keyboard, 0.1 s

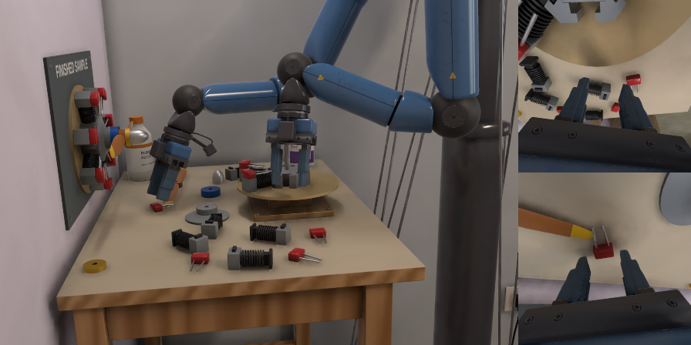R -247 354 1228, -35 91 -22, 54 1 -84, 44. L 50 296 1083, -10 96 -27, 95 0 -33, 44. Base. Camera 396, -1 25 97, 100 4 0

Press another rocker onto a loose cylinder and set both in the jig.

L> d13 f17 s16 i1 q7
